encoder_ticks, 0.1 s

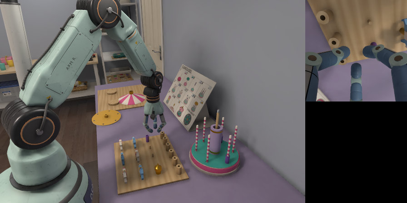R joints -28 33 111 -6 31 -97, 402 221 99, 1 -1 -100, -65 76 -1, 24, tips 0 -20 147, 18 10 147, -18 10 147. Torso joints 304. Base. Camera 186 -549 616, 24 87 -42, 96 -29 -5
1726,2419,3311,1977,2406,941,24,0,-20,147,18,10,147,-18,10,147,304,0,0,2048

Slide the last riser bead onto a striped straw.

1680,2440,3330,1973,2371,987,25,0,-20,147,17,10,147,-18,10,147,304,0,0,2048
